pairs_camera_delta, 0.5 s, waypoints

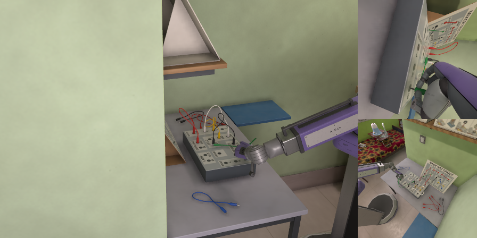R 319 176 1894, 44 22 87, -84 -26 49, 0, tips 15 38 103, 19 58 104, 7 33 70, -8 29 64, -17 31 56. Base. Camera 1928, 0 -88 -47

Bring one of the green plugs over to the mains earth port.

position x=+1 y=+5 z=+4 rotation rx=-0.1 ry=+0.2 rz=-0.3 grip=+1 thumb thumb_x=+4 thumb_y=+17 thumb_z=-12 index index_x=+4 index_y=-19 index_z=-14 middle middle_x=+0 middle_y=+0 middle_z=+0 ring ring_x=+0 ring_y=+0 ring_z=-2 little little_x=+1 little_y=+0 little_z=+1 | base forward=+0 left=+0 turn_left=+0.0
